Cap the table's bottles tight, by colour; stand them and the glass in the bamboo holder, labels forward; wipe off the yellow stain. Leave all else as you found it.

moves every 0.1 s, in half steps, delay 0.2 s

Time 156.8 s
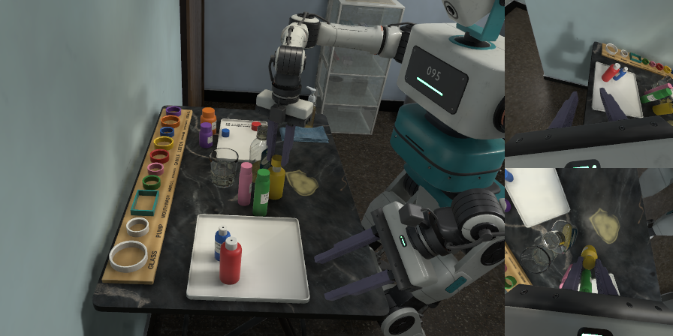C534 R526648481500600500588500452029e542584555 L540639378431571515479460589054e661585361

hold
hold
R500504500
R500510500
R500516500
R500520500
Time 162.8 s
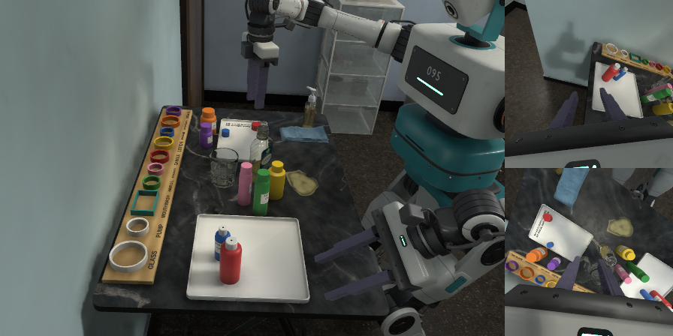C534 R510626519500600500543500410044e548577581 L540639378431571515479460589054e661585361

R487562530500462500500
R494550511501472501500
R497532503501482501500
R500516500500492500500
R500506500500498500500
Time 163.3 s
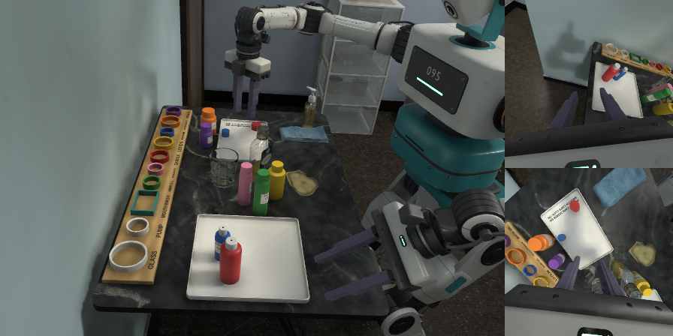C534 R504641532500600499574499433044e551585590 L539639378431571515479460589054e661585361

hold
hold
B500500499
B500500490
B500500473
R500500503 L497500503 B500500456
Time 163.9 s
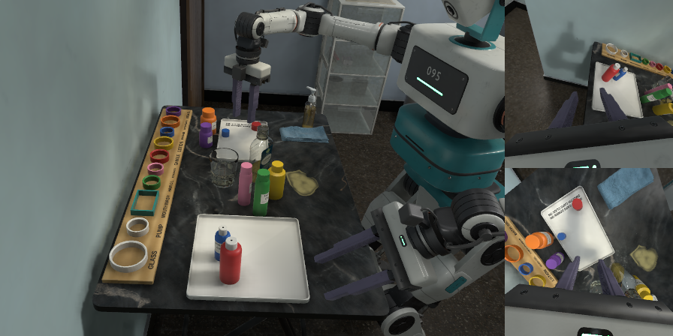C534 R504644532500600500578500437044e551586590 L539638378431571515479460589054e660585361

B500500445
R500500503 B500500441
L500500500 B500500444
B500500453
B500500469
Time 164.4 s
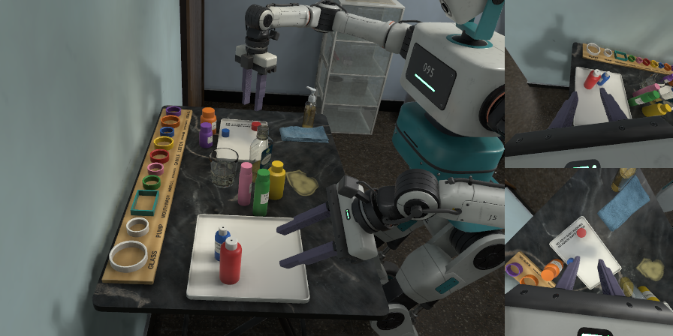C534 R512644556500600500566500425044e568586605 L520639398435571527494460592054e637585361

R500500497 L501500499 B500500487
R499500496 L503500494
L501500496
hold
hold
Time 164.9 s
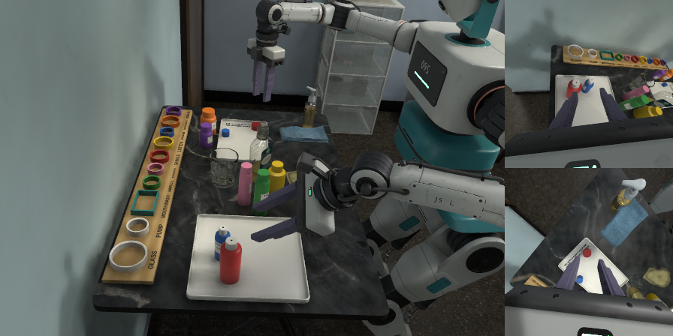C534 R518644569500600499558500419044e579586613 L511639411438571533503460592054e623585362

hold
hold
R499514501 L499490499494498506500
R496532501 L496476496490496513500
R494552503 L493456493483494525500
R492562503 L492438489476492535500
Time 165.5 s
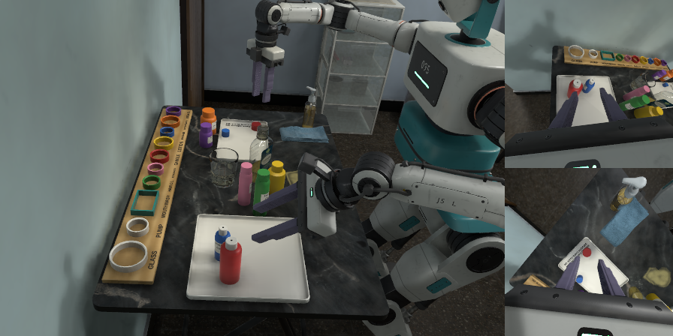C534 R518644569500600500558500419044e578587612 L511638411437571532503461592054e624585362

R494554503500502500500 L490426487470490541500
R497538503 L489424489469488542500
R499520501 L490434490472488540500
L493454490476490535500
L494498492483492525500
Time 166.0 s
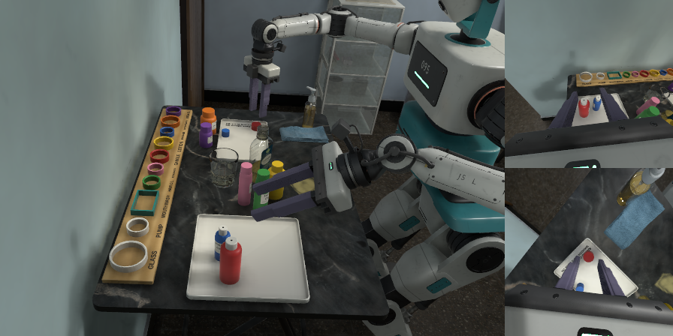C534 R516658569500600500558500418044e578592612 L509623409417554513505483598054e630588362

L497542497491496514500
L499570499
L500584500
L500588500
L500588500
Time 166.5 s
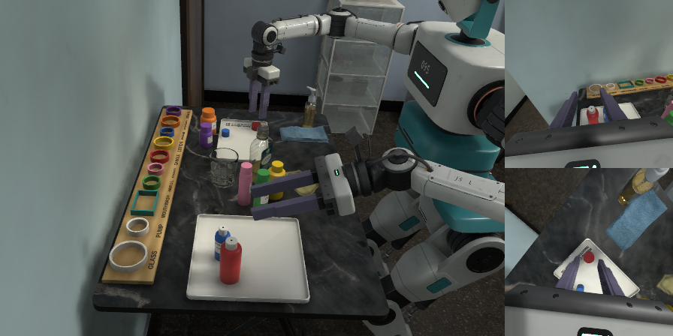C534 R516660570500600500558500418044e578593612 L508622407406534500499500600054e630589362

L500584500
L501578499
L499556499
L499534499
L500516500
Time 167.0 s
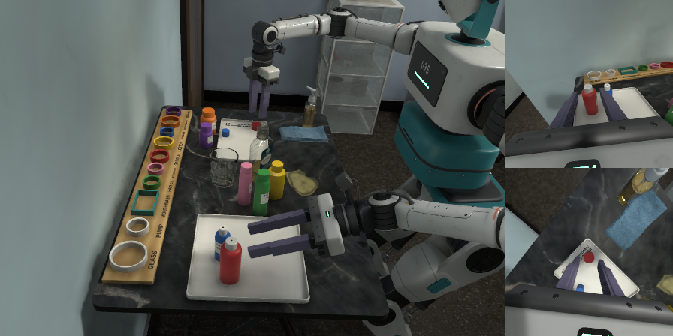C534 R516660570500600500558500418044e578593612 L508648407406534500500500600054e622591363

hold
hold
hold
R499506499 L493502499
R499516499 L484506499
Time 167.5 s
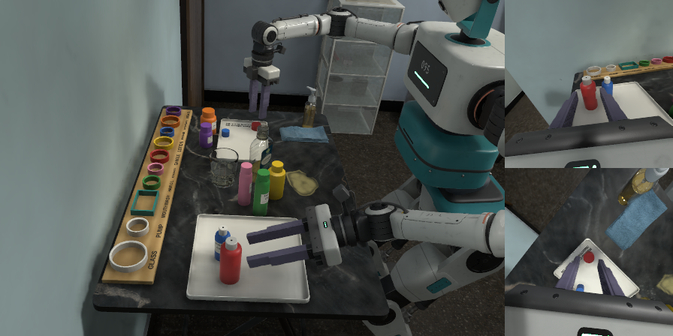C534 R516660570500600500558500418044e578593612 L508653407406534500499500600054e619592363

R500528500 L472510500
R500536500 L462514499
R500538500 L458516500499500499500
R500534500 L460514500
R500524500 L470510499
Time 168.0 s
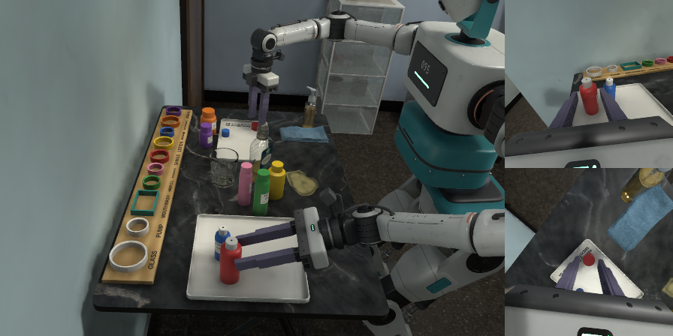C534 R516665570500600500558500418044e578595612 L502655406406534500500500600054e614593365

R500514500500500500475 L482506499500500500478
R500506500 L492504500
R500502500
hold
hold
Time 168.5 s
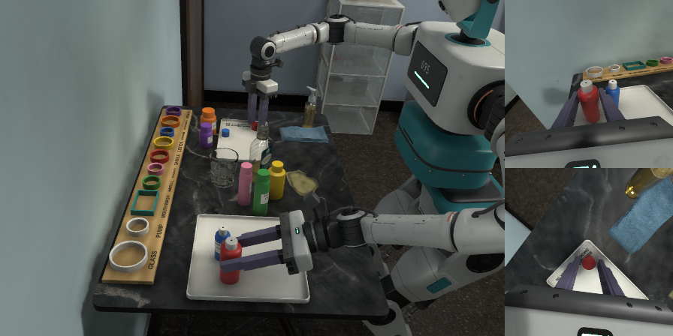C534 R516671569500600500558500418044e578597611 L495658406406535500500500600042e607594367

hold
R500498500 L500498500
R500490500e499486501 L500494500
R500480500500498500500e499482501 L500486500
R497466497500488500500e501488501 L500470500
R496456493500476500500e497488497 L500452500
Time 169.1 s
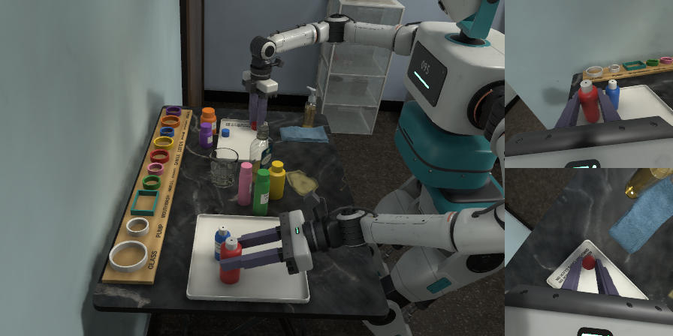C534 R516670569500600500558500418031e578596611 L495657406406535499500501600040e607594367

R493454484500454500500e492482492 L500436500
R489454477500434500500e484480484 L501424501
R484456473501420501500e479478479 L500416503
R483458472501414501500 L499414507
R483458472500412500500 L499424521
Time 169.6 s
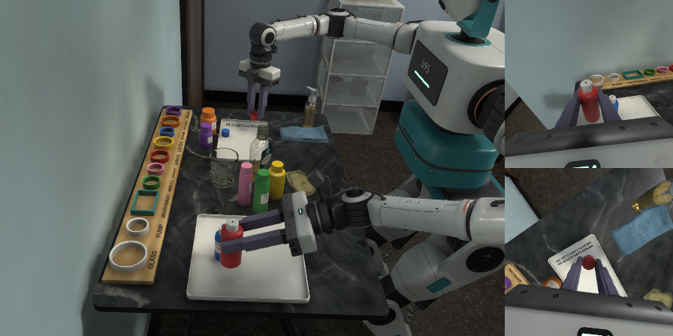C534 R514659566500600499582500443031e576592609 L495643406406535499500500600040e612589365

R483460472500412500500 L499440541500502503500e484476507
R483460472501412501500 L497458568500504503500
R483460472501412501500 L497472588500504500500
R483460472500412500500 L498482600500504500500
R484460470500412500500 L498486606500506500500
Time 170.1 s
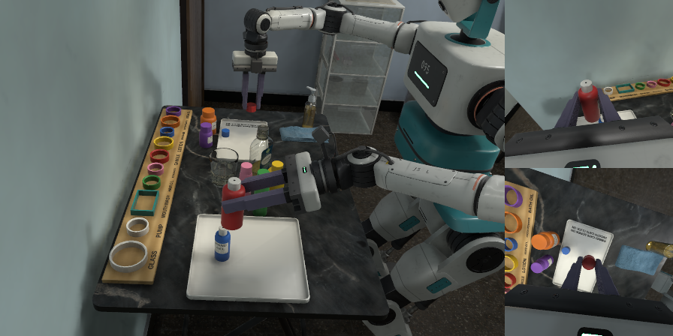C534 R510648559500600500599500514031e570587602 L494626413406534500501501600040e611583366

R484458470500412500500e486472469 L498488609500506500500
R483458472501412501500 L498488609500506500500
R483458472501412501500 L498488609501506501500e422478566
R483460472500412500500 L498488609501506501500
R484462473500416500500 L498490606
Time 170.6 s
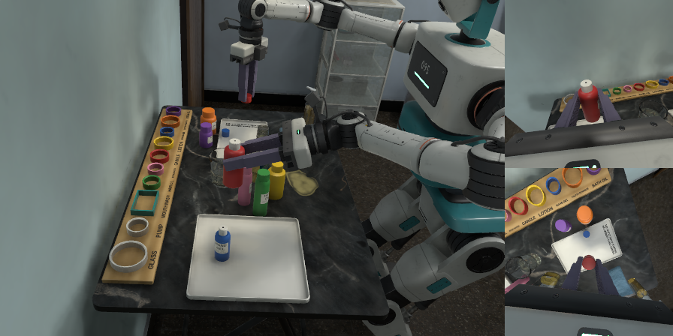C534 R505636550500600500548500588031e565581593 L494621445406535505506501600040e590578377

R487466476500426500500 L498496606500504500500
R490474482500446500500 L498504606500506500500
R493484490499466501500 L498512606500506500500
R497494497499484501500 L500522605500506500500e453510589
L500528605500506500500e460514588
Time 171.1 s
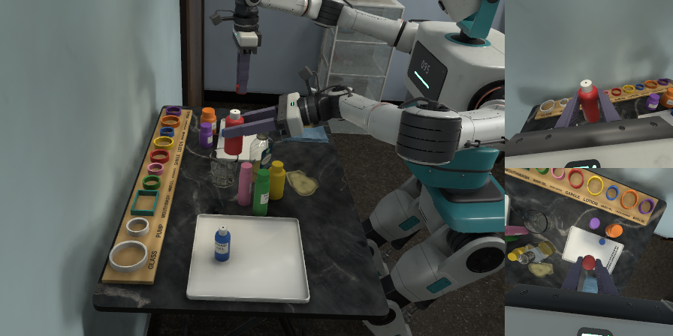C534 R501626543500600500478500598031e562576583 L493620475407534509510500600040e571575398

L500532602500506500500e467522589
L498534600501506501500e473528595
L498534603501506501500
L498532603500506500500
L500534602500506500500
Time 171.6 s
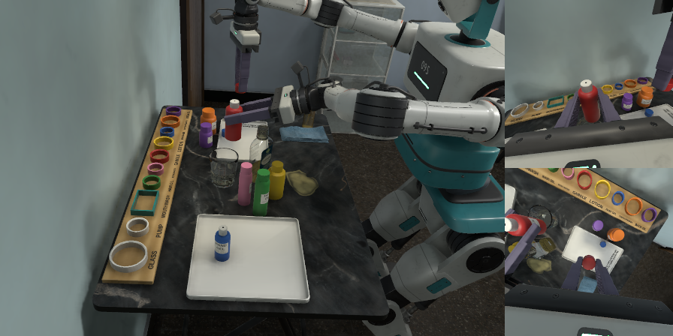C534 R501625543500600499471501596031e562576583 L492628504407534513514500599040e561580424

L500534602500506500500
R501500499500498500500 L501538595500506500500
L500542582
L500552562500504500500
L499560541500504500500
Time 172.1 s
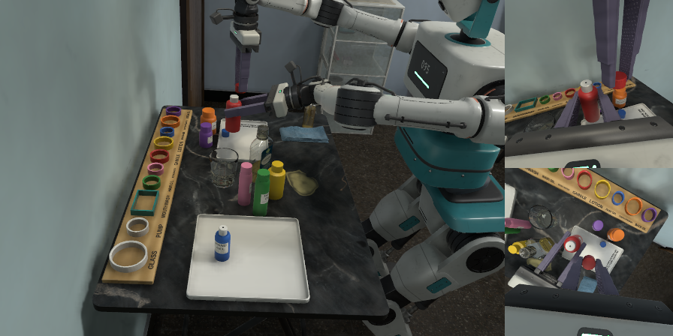C534 R501625543500600499471500596031e562576583 L492637530408534517518500598040e559590449

L497562520
L500556506
L500544500
L500530497
L500516497e501506504
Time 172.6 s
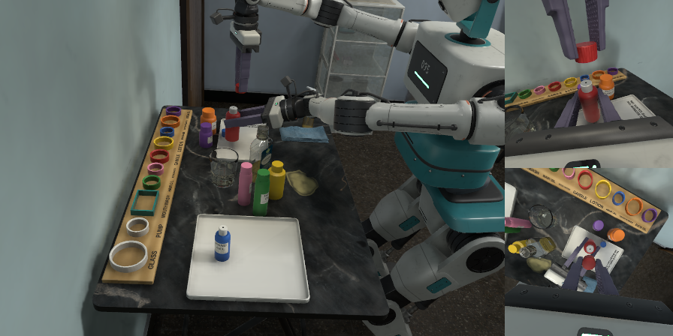C534 R501625543500600499471500596031e562576583 L492653542408534519521500598040e563601461

L500508500e501500507
R500498500 L500504500e500498506
hold
hold
hold
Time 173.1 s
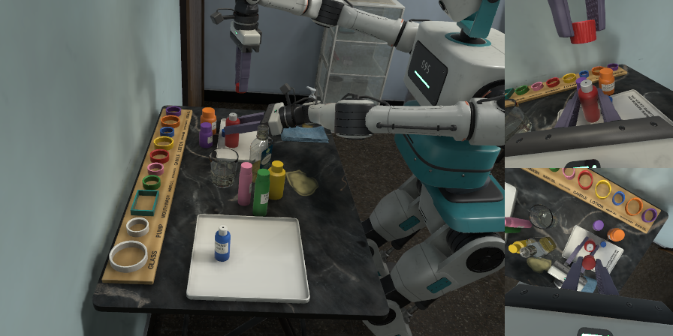C534 R501625543500600499471500596031e562576583 L492658542408534519521500598040e563603462

R499514501
R497528500
R500542500
R500546500e500514508
R499542501
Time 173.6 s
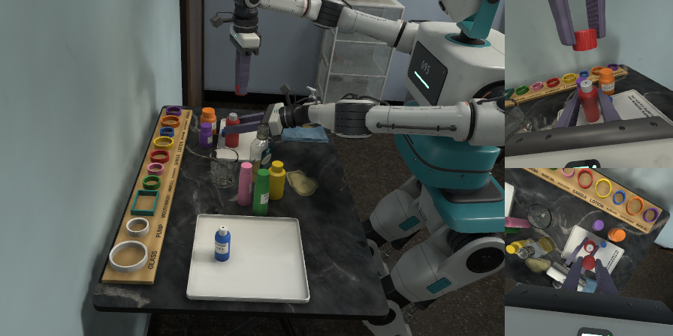C534 R501627543500600499471500596031e562578583 L492658542408534519521500598040e563603462

R499530501
R500518500
hold
hold
hold
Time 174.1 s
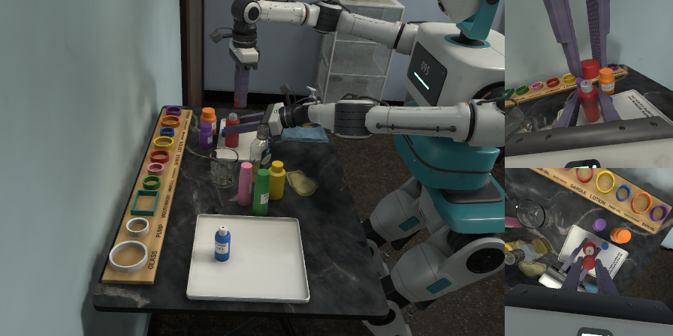C534 R501638543500600499471501596031e562581585 L492658542408534519521500598040e563603462

R492508497
R483516494501500499500
R479520493
R479520493
R486520497
R496518499
